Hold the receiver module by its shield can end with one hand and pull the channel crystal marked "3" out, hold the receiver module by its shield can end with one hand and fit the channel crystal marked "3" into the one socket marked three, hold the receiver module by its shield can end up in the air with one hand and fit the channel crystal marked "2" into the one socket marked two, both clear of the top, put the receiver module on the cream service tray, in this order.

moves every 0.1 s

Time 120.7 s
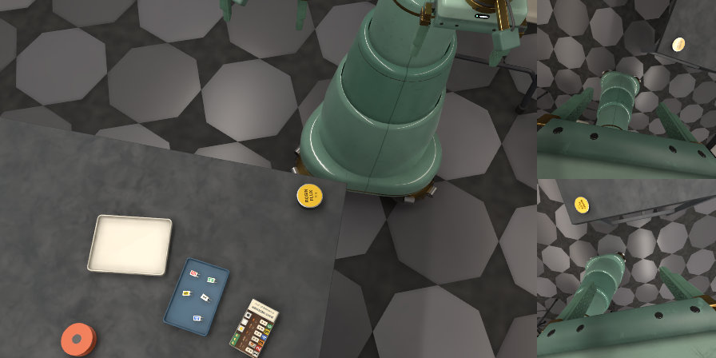C567 R501668393499600499401500515110e461597452 L576662371500600500401501515110e640625398

hold
R500500499
R500502495500501500500
R500506487500503499500
R501510478499505499500e507509485
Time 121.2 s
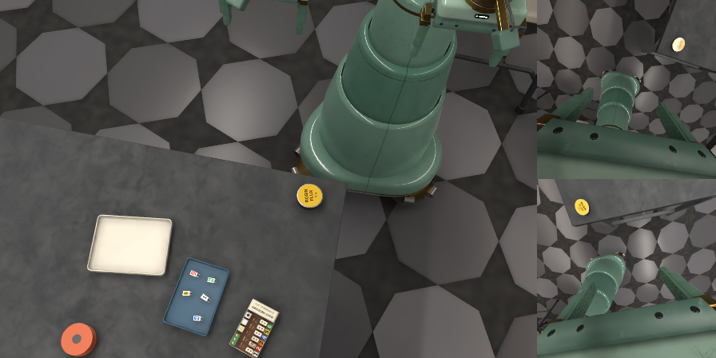C567 R500669391500600500401500517110e462599450 L575662371501600500401501515110e640625398

R502513469499506498500e510510478
R503515461499507498500e514512472
R504515454498507498500e519512466
R505514448498507499500e522510461
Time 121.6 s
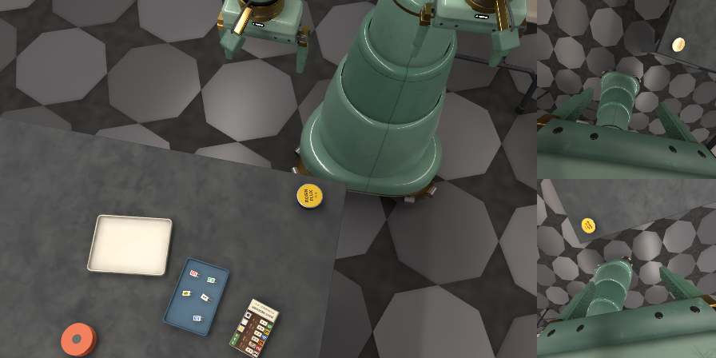C567 R501676375503600498404503526110e468603439 L575662371501600500401501515110e640625398

R506511444497507500500e525507457
R508507441497507501500e528502454
R508501440496507502500e530497453
R508495441496507502500e531492454
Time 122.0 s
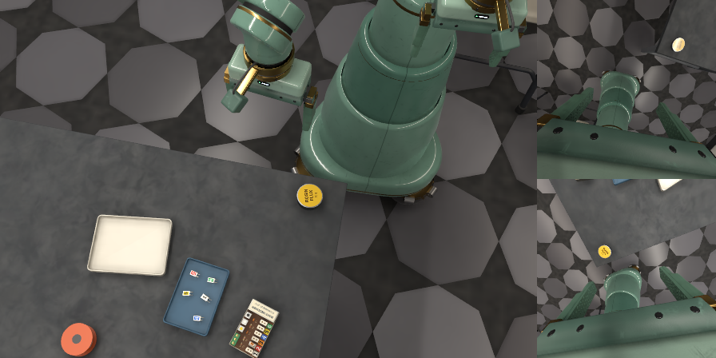C567 R504679354503600496406504535110e480605420 L575662371501600500401501515110e640625398

R507490444495506503500e531488458
R505485449495505504500e530485462
R503482455495504505500e527483468
R502481461495503505500e524484473
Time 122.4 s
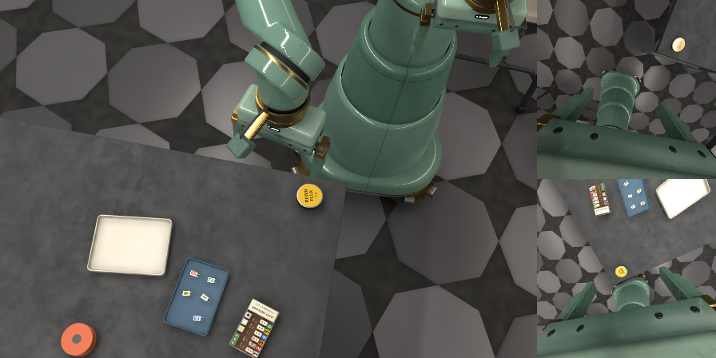C567 R506675332498600490409502542110e493599403 L575663370501600500401501515110e640625398

R501482469495503504500e519486480
R501486478496502503500e514489487
R500490487 L500499501
R500496495499500501500
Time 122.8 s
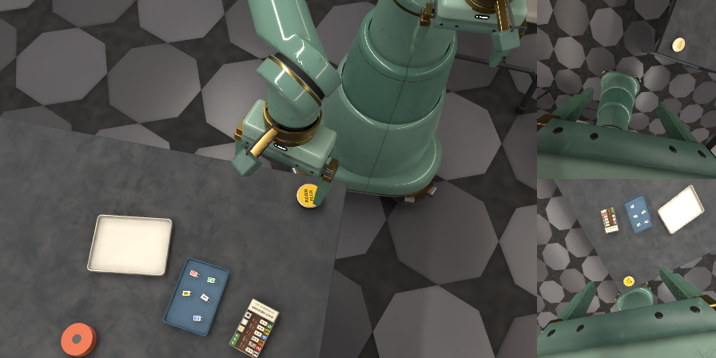C567 R507668320493599485411500545110e499594397 L576662371501600500401501515110e640625398

hold
hold
L498502493498500505460
L496504483496501510460
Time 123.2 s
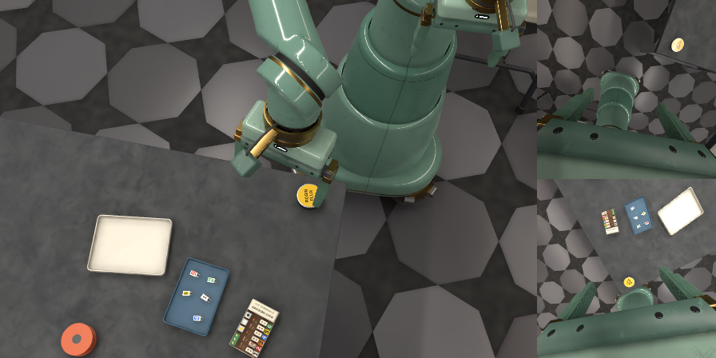C567 R507668320492599485411500545110e500594397 L575663370498600499401498515092e641625398

L492507468492501518460
L488509455488502526475
L486510445485502532500
L486508440483502535500
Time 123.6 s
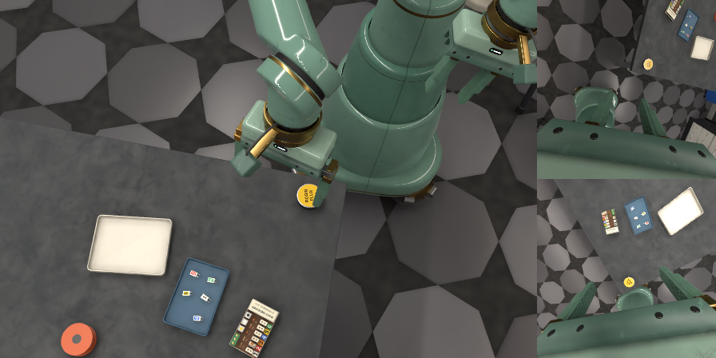C567 R507668320492599485411500545110e500594397 L570667353466593486407469520045e649627400

L486507439481502536500
L488505441481502535500
L491503450484501530500
L494502459487500524500e496494491
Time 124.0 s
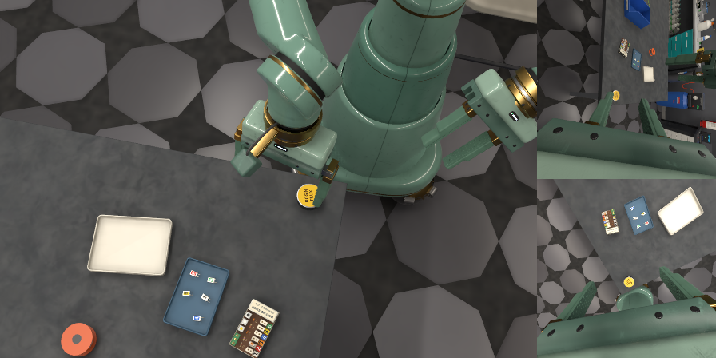C567 R507668320492598485411500545110e500594397 L565670330428562470431436534045e653626400

L496502466489499520500
L498502470490498516500
L498501476492498513500
L498501487495499508500
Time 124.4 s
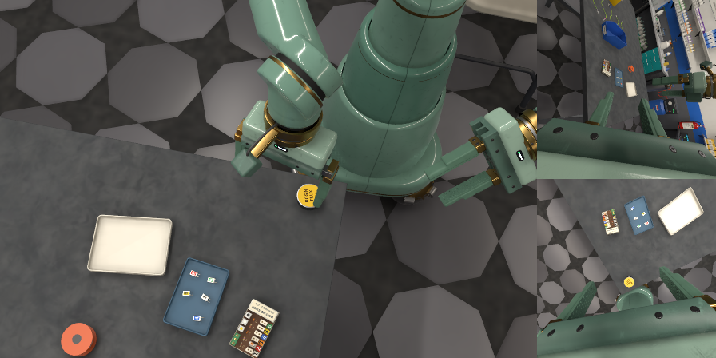C567 R507668320492598485411500545110e499594397 L564670317416539463447427543045e645625397

hold
L500499499
hold
hold
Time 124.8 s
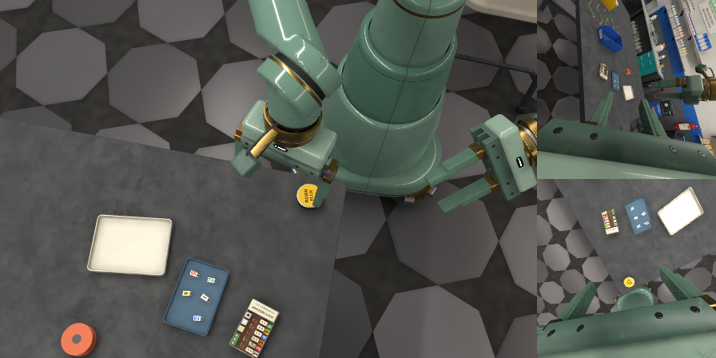C567 R507668320492599485411500545110e499594397 L563671316415536462449426544045e642624397

hold
hold
R500499501
Le503503499
L500499501
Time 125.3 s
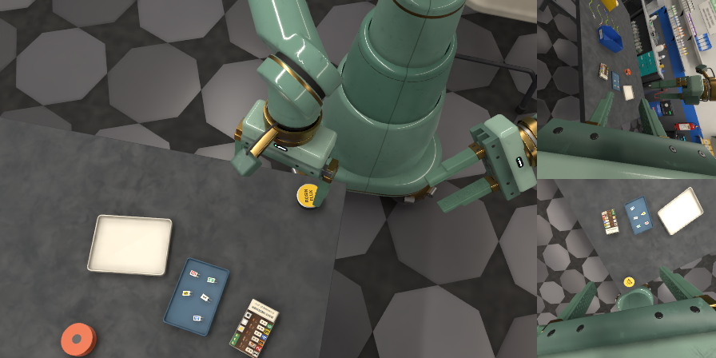C567 R507668320492599485411500545110e499594397 L563671316415536462449426544045e643624397

R500499500e496504500 Le506508500
Re494505500 Le507510499
Re493508501 Le509512499
Re494507500 Le509512498
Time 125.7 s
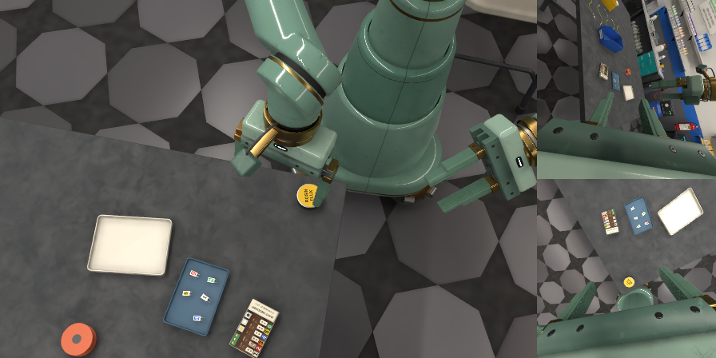C567 R507668320492598485411500545110e497596397 L563671316415536462449426544045e646628397

Re493508500 Le510513498
Re493509500 Le511514497
Re492510500 L500498501e511515497
Re492511500 Le511516496
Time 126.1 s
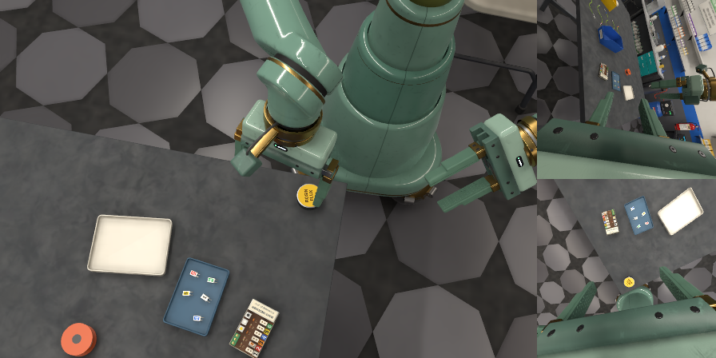C567 R507668320492598484411500545110e494600397 L563670316415536461449426544045e650634396

Re492512500 L500499501500501501500e511517495
Re492512499 Le511517494
Re492512499 Le511517494
Re493512499 Le511517494
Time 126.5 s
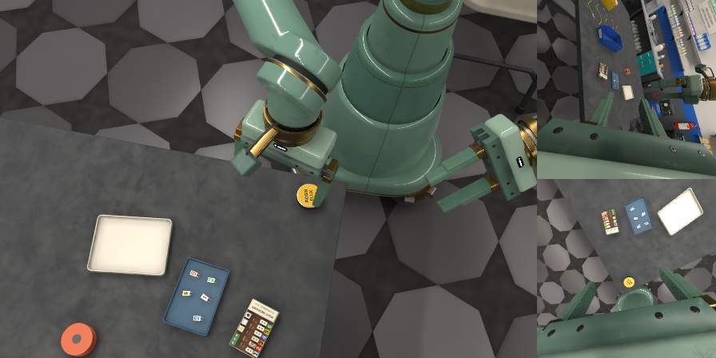C567 R507668320492598484411500545110e491605397 L563670316415536462449426544045e655641394

Re493513499 L499498501e510517494
Re494513498 Le509518494
Re494512498 Le508518494
R500499500e494512498 Le507518494
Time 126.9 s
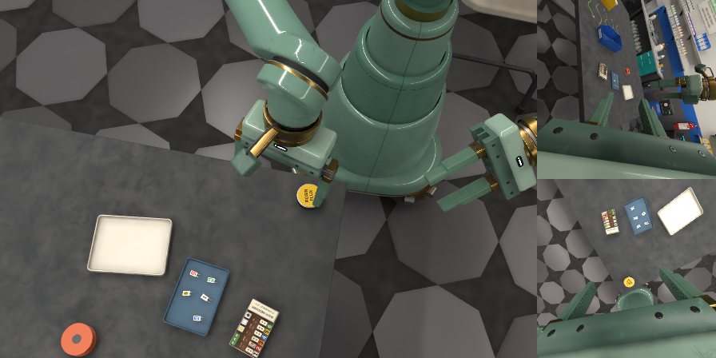C567 R507668320492598484411500545110e488611397 L563670316415536462449426544045e659649391

Re494512498 Le506518494
R500499501500501500500e495513498 L500500501e506518494
Re495512497 Le505518494
R500500500e495511497 Le504518494
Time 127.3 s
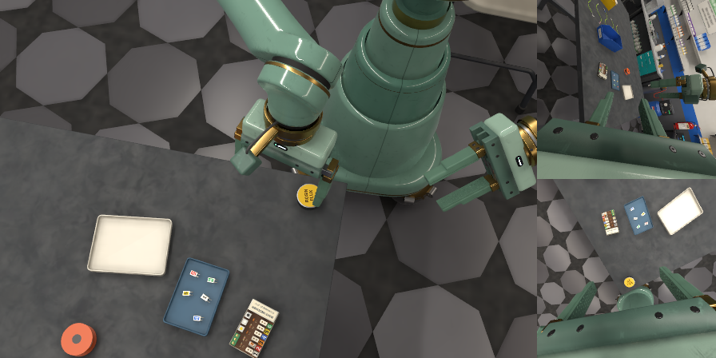C567 R507667320492598484411500546110e485616396 L563670316415536462449426544045e661656389

Re496511497 Le504518493
Re496512497 Le504518493
Re496512497 Le503518493
Re496511496 Le502517492
